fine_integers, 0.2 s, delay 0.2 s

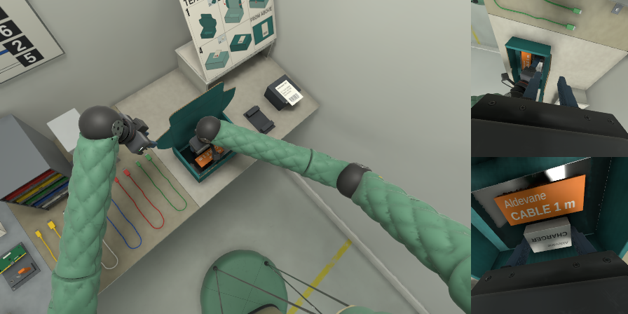R 765 -13 36, 20 6 -98, -31 95 0, 74. L 754 165 245, 12 -36 -93, 95 31 0, 34. Base. Camera 411 126 956, 25 -25 -93, -40 -91 14
76454,-1294,3594,-4631,28963,460,7416,75422,16481,24524,16536,22754,-3189,3402,0,0,0

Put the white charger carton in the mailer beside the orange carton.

76380,-1362,3375,-4631,28976,446,8916,75409,16472,24529,16545,22764,-3179,3402,2,-4,0
